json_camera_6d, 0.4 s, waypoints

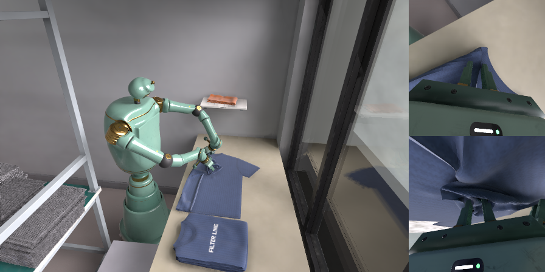R 52 239 1796, 41 58 71, -64 -37 67, 23. L 15 145 1986, -35 46 82, 82 -27 50, 21. Base. Camera 1877, 1 -88 -47
{"right": {"position": [0.052, 0.239, 1.796], "rotation": [-0.649, 0.728, -0.221, -0.642, -0.367, 0.674], "gripper": 0.023}, "left": {"position": [0.015, 0.145, 1.986], "rotation": [-0.449, -0.848, 0.280, 0.822, -0.269, 0.503], "gripper": 0.021}, "base": [0.000, 0.000, 0.000]}

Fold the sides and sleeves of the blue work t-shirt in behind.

{"right": {"position": [0.052, 0.239, 1.796], "rotation": [-0.655, 0.725, -0.214, -0.632, -0.371, 0.681], "gripper": 0.023}, "left": {"position": [0.017, 0.145, 1.988], "rotation": [-0.448, -0.849, 0.280, 0.821, -0.266, 0.506], "gripper": 0.014}, "base": [-0.001, 0.000, 0.000]}
